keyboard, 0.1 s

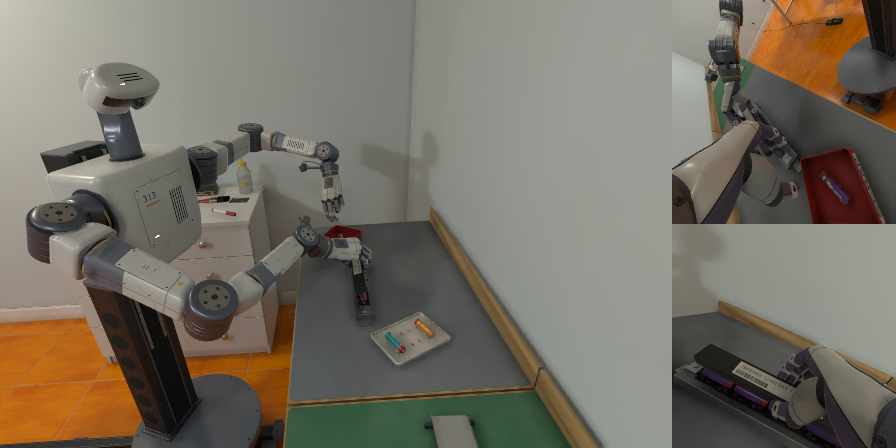R 34 604 959, 29 88 37, 94 -34 9, 29, tips 15 25 124, 21 69 126, 4 68 125, -13 67 122, -28 66 109. L -29 553 1202, 27 96 8, 19 -14 97, 41, tips 15 -19 124, 23 -75 126, 6 -74 125, -10 -40 66, -21 -39 60. Camera 693, -2 44 90, 100 5 0

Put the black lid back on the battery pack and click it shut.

R> f3 x15 L> a2 r2 w8 q2
